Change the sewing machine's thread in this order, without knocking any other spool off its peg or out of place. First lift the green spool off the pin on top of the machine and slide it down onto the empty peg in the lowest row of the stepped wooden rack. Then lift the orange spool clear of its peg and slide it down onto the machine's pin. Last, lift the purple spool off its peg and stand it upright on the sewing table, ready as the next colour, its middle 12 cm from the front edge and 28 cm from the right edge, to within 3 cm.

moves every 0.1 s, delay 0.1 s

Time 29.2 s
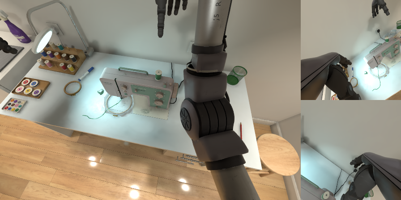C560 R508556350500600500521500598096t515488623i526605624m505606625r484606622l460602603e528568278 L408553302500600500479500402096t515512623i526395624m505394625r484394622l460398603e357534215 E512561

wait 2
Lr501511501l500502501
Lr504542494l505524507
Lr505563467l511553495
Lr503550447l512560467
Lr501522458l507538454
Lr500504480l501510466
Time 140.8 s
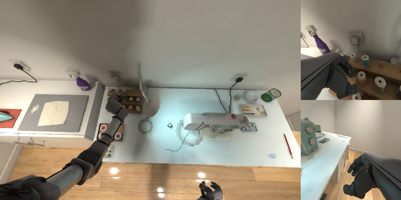C562 R578712226506591541599501484033t515522624i523571626m505570625r489540566l473538559e540637134 L441715363525594523566500425033t515477624i523429626m505429625r489460566l473462560e432650255 E522563

hold
hold
hold
L509501507
L516502513
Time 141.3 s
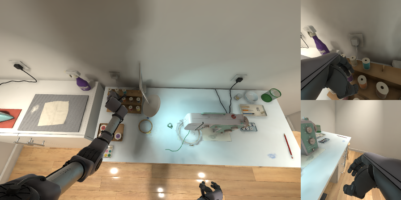C562 R578712226506591541599501483033t515522624i523571626m505570625r489540566l473538559e540637134 L440715364525594523567500425033t515477624i523429626m505429625r489460566l473462560e433650257 E522563

L515506513
L507512506
L501515501
L500513501
L500512501
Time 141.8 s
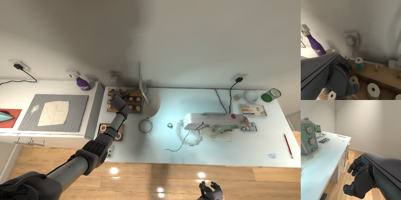C562 R578712226506591541599501483033t515522624i523571626m505570625r489540566l473538559e540637134 L445720368525594523567500425033t515477624i523429626m505429625r489460566l473462560e438647263 E522563

L500510500
L500507499
hold
hold
hold
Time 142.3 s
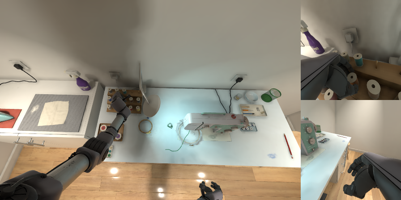C562 R578712226506591541599501483033t515522624i523571626m505570625r489540566l473538559e540637134 L446724368525594523567500425032t515477624i523429626m505429625r489460566l473462560e439646265 E522563

Li500503499m500501500
Lt500496500i499506499m500504500
Li500505500
Li500503500m500504500
Lt500497500i500504500m500504500
Lt500501500i500500501m500504500
Li500499500m500505500
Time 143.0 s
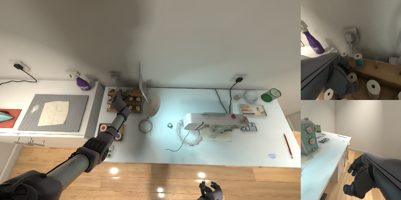C562 R578712226506591541599501483033t515522624i523571626m505570625r489540566l473538559e540637134 L446724368525594523567500425025t515475624i522434626m505436625r489460566l473462560e439646265 E522563

Lt500495499i500502499m500501499r500500499
Lt500488497i500505498m500502498r500500497l500500497
Lt500490498i500504499m500501499
Lt500494499i500503500r500500497
Lt501493499i500503499m500504499r500500497l500500498
Lt501492498i500505499m500505498l500500498
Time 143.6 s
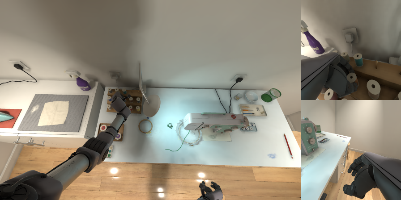C562 R578712226506591541599501483033t515522624i523571626m505570625r489540566l473538559e540637134 L446724368525594523567500425022t515472624i522435625m505435625r489460563l473462557e439646265 E522563

Lr500500497l500500498
Lt501490498i500505499m500505498l500500498
L500499500r500499497l500499498
L500494500i500505499r500499497l500499498
L500488500t502489497m500506498l500499498
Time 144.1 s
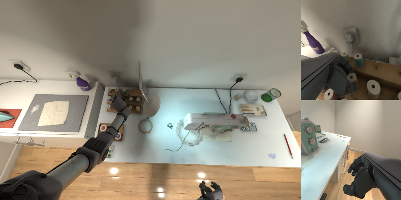C562 R578712226506591541599501483033t515522624i523571626m505570625r489540566l473538559e540637134 L446723368525594523567500425022t515472624i522435625m505435625r488459558l473462553e439647264 E522563

L500482500i500506498r500499498l500499498
L500478500
L500476500r500498499l500499499
L500477499t501488497
L499480496
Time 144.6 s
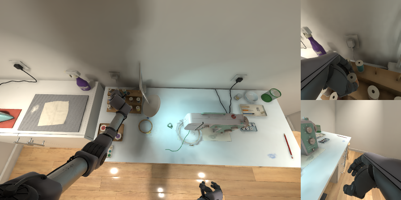C562 R578712226506591541599501483033t515522624i523571626m505570625r489540566l473538559e540637134 L446712368525594523567500425021t516472624i522436625m505436625r488457556l472460551e436649259 E522563

L499485490500501500500t501487497i499506499m500506498
L498490481500502500500
L497494471500504500500i499507498
L497496462500505500500
L496496455500506500500
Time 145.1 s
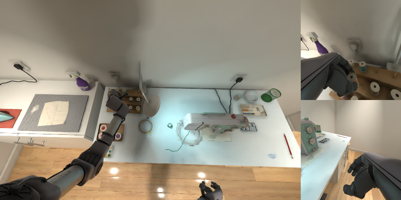C562 R578712226506591541599501483033t515522624i523571626m505570625r489540566l473538559e540637134 L444706358526594522563501423021t516472624i522436625m505436625r488457556l472460551e430653245 E522563

L496498451500507500500
L495500449499507500500
L495501449499508500500
L496502450500508500500
L496503448500508500500
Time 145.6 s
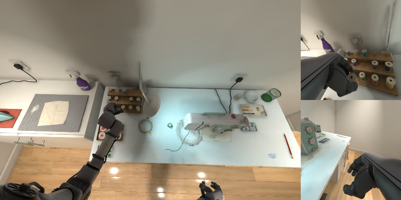C562 R578712226506591541599501484033t515522624i523571626m505570625r489540566l473538559e540637134 L442705331528594518553501415021t515472624i522436625m505436625r488457556l472460551e421653218 E522563

L496503449499508500500
L495502449499508500500
L495502450499508501500
L495502450500507500500
L496502453500506500500
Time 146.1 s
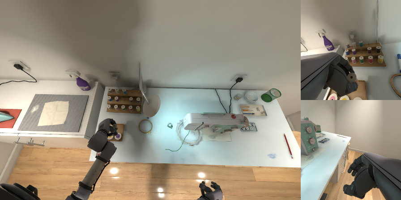C562 R578712226506591541599501483033t515522624i523571626m505570625r489540566l473538559e540637134 L439706302529595513540501408021t515472624i522436625m505436625r488457556l472460551e415644193 E522563

L496502459499506500500
L497502468499505500500
L498501482
L500500494
hold
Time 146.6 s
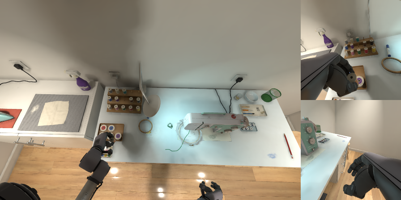C562 R578712225506591541599501483033t515522624i523571626m505570625r489540566l473538559e540637134 L437707286529595511533500406021t515472624i522436625m505436625r488457556l472460551e413637181 E522563

hold
hold
B501497500
B503492500
B505485500
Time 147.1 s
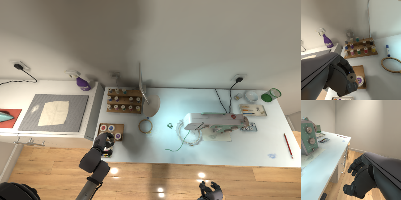C562 R578712226506591541599501483033t515522624i523571626m505570625r489540566l473538559e540637134 L437707286529595510533500405021t515472624i522436625m505436625r488457556l472460551e413637182 E522563

B507479500
B510473500
B512467500
B513462500
B515457501
